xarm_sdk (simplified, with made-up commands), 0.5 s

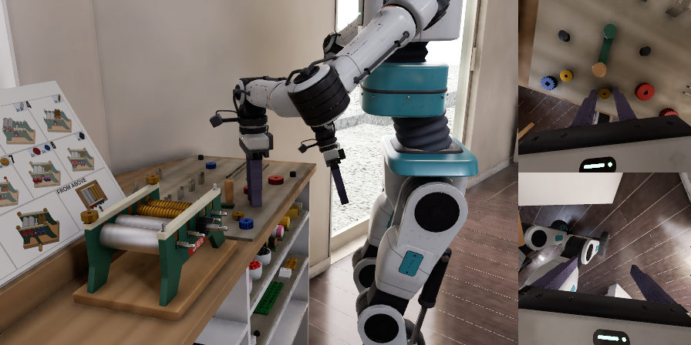R 163 -278 616, -30 14 -94, 4 -99 -16, 128. L 389 183 772, 0 0 -100, 34 -94 0, 39. Base. Camera 215 1255 1175, 14 -94 -30, -99 -14 -2
right.set_servo_cartesian([163.2, -278.2, 615.7, -170.1, 16.8, 5.4])
right.set_gripper_position(850)
left.set_servo_cartesian([388.6, 183.1, 771.6, -179.9, 0.2, 19.9])
left.set_gripper_position(261)
base.move(0.0, 0.0, 0.0)

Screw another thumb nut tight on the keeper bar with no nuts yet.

right.set_servo_cartesian([163.2, -278.1, 615.6, -170.1, 16.8, 5.4])
left.set_servo_cartesian([388.1, 183.1, 767.0, -180.0, 0.1, 19.8])
left.set_gripper_position(2)
